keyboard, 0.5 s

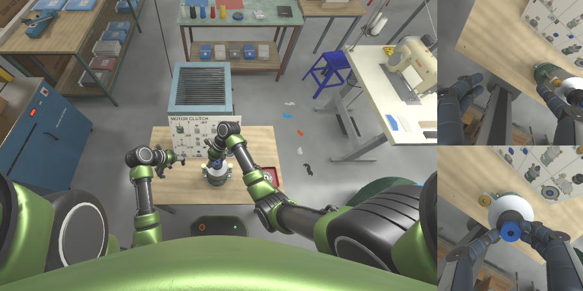R -9 835 331, 0 100 0, 70 0 71, 32, tips 0 -26 145, 12 23 147, -12 23 146. L -218 799 281, 0 100 0, 86 0 51, 89, tips 0 54 145, 12 -53 146, -12 -53 146. Base. Head 0 63. Camera 1824, 0 89 45, 100 0 0

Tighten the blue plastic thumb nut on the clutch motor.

R> a1 e30 x8 thumb 0 3 0 index 0 -2 -1 middle 0 -2 0
